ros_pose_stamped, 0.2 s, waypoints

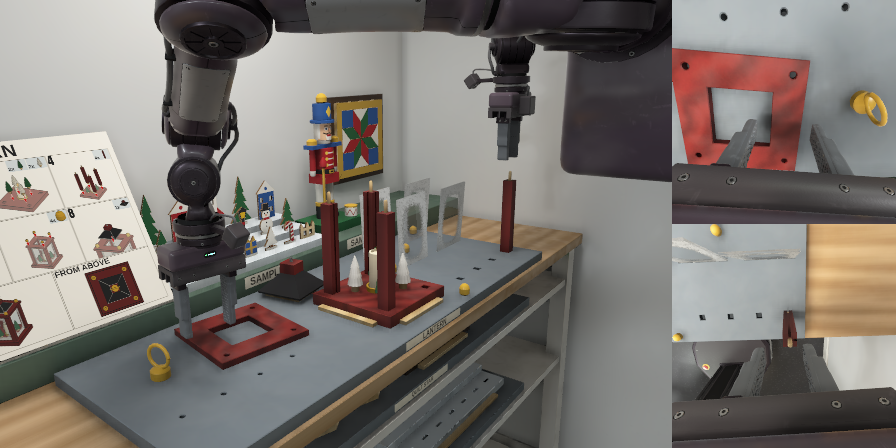R 392 -367 230, 0 1 -100, 5 -100 -1, 41. L 543 287 57, 0 0 -100, 15 99 0, 58. Base. Camera -83 719 391, 64 -73 -26, -76 -65 -3
right_pose: {position: {x: 0.3923, y: -0.3667, z: 0.2297}, orientation: {x: -1.000, y: -0.026, z: 0.001, w: 0.004}}
right_gripper: {position: 0.0405}
left_pose: {position: {x: 0.5426, y: 0.2873, z: 0.0574}, orientation: {x: 0.077, y: 0.997, z: 0.002, w: 0.001}}
left_gripper: {position: 0.0576}
base: {forward: 0.0000, left: 0.0000, turn_left: 0.000}

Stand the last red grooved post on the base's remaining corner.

right_pose: {position: {x: 0.3899, y: -0.3764, z: 0.1857}, orientation: {x: -1.000, y: -0.021, z: 0.003, w: -0.001}}
left_pose: {position: {x: 0.5431, y: 0.2875, z: 0.0571}, orientation: {x: 0.079, y: 0.997, z: 0.001, w: -0.001}}
base: {forward: -0.0001, left: 0.0001, turn_left: 0.000}
